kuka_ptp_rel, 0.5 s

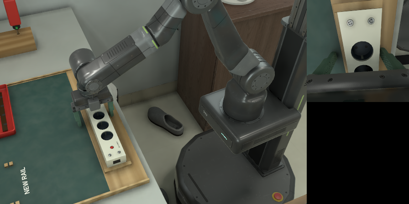R joints 4 42 75 0 65 90, 592 -105 26, -3 0 -100, -100 8 3, 98. Torso joints 302. Camera 789 701 910, -32 -63 -71, -89 45 0

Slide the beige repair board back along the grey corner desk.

PTP_REL {A1 0.05, A2 -1.49, A3 2.62, A4 0.04, A5 -1.22, A6 0.03}
GRIP(91.9)
